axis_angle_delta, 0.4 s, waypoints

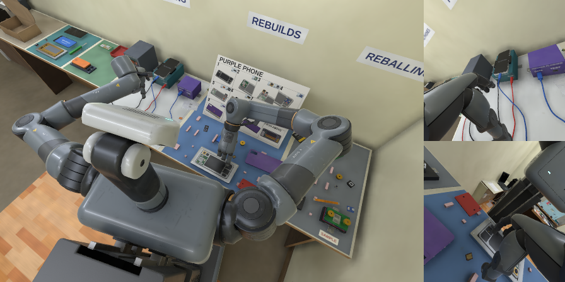R 384 -107 51, 1 5 -100, -100 4 0, 44, tips 17 5 121, 27 88 123, 6 44 75, -13 40 67. L 580 359 142, -1 0 -100, -93 -37 1, 96, tips 17 13 122, 29 -106 123, 6 -107 125, -18 -107 121. Base. Camera -36 -150 843, 51 14 -85, 28 -96 1

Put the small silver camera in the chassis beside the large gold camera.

right position: 0.0 -12.5 0.4; rotation: 0.07 -0.07 1.00 24.9; gripper: 4.5; thumb: 0.0 0.0 0.0; index: 0.0 -0.1 0.0; middle: 0.0 0.0 0.0; ring: 0.0 0.0 0.0
left position: 0.0 0.0 0.0
base: 0.0 0.0 0.0
